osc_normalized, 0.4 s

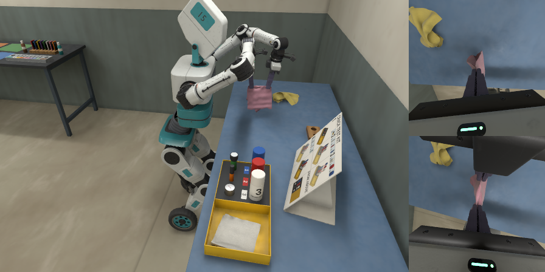R 361 66 209, 14 15 -98, 6 -99 -14, 2. L 456 72 210, -13 13 -98, 6 -99 -14, 3. Base. Camera 331 -1447 888, -14 81 -57, 99 16 -1

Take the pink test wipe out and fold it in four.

[-0.138, 0.045, -0.178, 0.074, 0.013, -0.079, 1.00, -0.136, 0.015, -0.178, 0.069, 0.011, -0.089, 1.00, 0.000, 0.000, 0.000]
